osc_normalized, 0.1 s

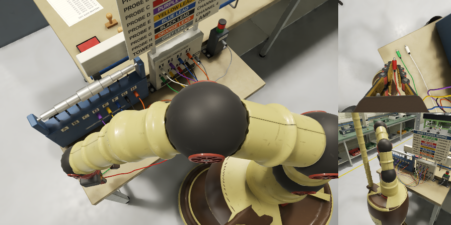R 385 469 104, 2 6 -100, 92 -39 -1, 12. Camera 146 345 986, 32 -25 -92, -58 -81 2

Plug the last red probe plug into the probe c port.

[0.052, -0.028, 0.050, 0.005, -0.003, -0.115, 1.00]
